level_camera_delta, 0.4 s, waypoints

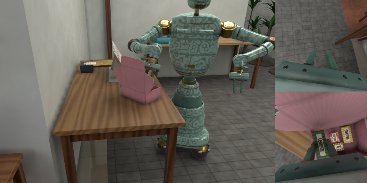R 69 504 1352, -24 93 -29, -75 1 66, 36. L 664 557 1315, -11 85 -52, -98 1 21, 32. Base. Camera 641, 0 40 92, 100 -1 0

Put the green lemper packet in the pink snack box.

R499564506500500500495 L500500500500500500500 B500500500
